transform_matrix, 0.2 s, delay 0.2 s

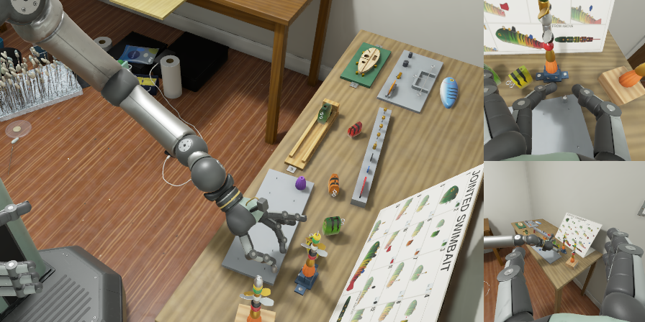R 478 -99 414, 55 83 -7, 83 -54 16, 126, tips 0 -75 145, 23 74 147, 0 74 147, -23 74 147. L 706 294 79, 83 -4 -55, -4 -100 0, 23, tips 0 21 145, 23 -103 129, 0 -19 147, -23 -103 129. Base. Camera 971 -262 1075, -36 55 -75, 82 57 3
right matrix: -0.090 0.828 0.554 0.478 0.145 -0.539 0.830 -0.099 0.985 0.155 -0.072 0.414; gripper: 0.126; thumb: 0.000 -0.075 0.145; index: 0.023 0.074 0.147; middle: 0.000 0.074 0.147; ring: -0.023 0.074 0.147
left matrix: 0.554 -0.044 0.831 0.706 -0.023 -0.999 -0.038 0.294 0.832 0.002 -0.555 0.079; gripper: 0.023; thumb: 0.000 0.021 0.145; index: 0.023 -0.103 0.129; middle: 0.000 -0.019 0.147; ring: -0.023 -0.103 0.129
base: 0.000 0.000 0.000

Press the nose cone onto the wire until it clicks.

right matrix: -0.091 0.828 0.554 0.478 0.145 -0.539 0.829 -0.099 0.985 0.156 -0.071 0.414
left matrix: 0.555 -0.056 0.830 0.704 -0.030 -0.998 -0.047 0.291 0.832 0.001 -0.555 0.057
